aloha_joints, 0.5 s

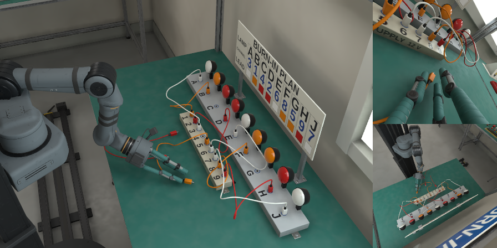R joints -71 115 83 110 44 -93 122, 434 -279 836, 43 -80 -41, 20 -36 91, 30. Torso joints 817. Base. Camera -202 -961 1945, 51 52 -68, 71 -71 -2
[-1.234, 2.005, 1.454, 1.912, 0.771, -1.624, 2.125, 0.23, 0.817, 0.000, 0.000, 0.000]

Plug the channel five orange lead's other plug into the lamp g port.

[-1.187, 1.983, 1.502, 1.844, 0.751, -1.601, 2.107, 0.06, 0.817, 0.000, 0.000, 0.000]
